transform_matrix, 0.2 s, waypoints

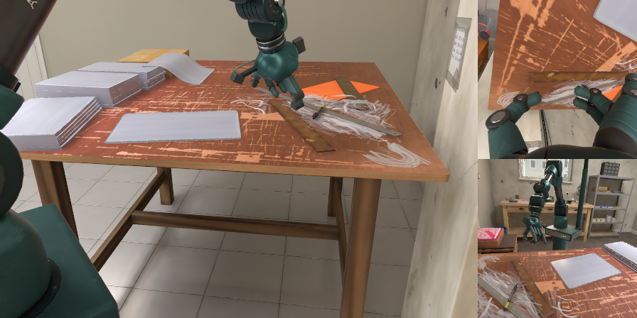R 683 177 124, 43 13 -89, 18 96 23, 51, tips 0 -35 132, 35 103 129, 12 34 134, -12 34 134, -35 103 129. Camera 50 -522 391, 52 75 -41, 81 -58 -2
matrix: -0.884 0.176 0.434 0.683 0.255 0.958 0.130 0.177 -0.393 0.225 -0.891 0.124; gripper: 0.051; thumb: 0.000 -0.035 0.132; index: 0.035 0.103 0.129; middle: 0.012 0.034 0.134; ring: -0.012 0.034 0.134; little: -0.035 0.103 0.129

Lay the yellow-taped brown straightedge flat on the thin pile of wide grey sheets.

matrix: -0.923 -0.120 0.366 0.711 -0.086 0.991 0.106 0.171 -0.376 0.067 -0.924 0.101; gripper: 0.053; thumb: 0.000 -0.037 0.132; index: 0.035 0.103 0.128; middle: 0.012 0.035 0.134; ring: -0.012 0.035 0.134; little: -0.035 0.103 0.128
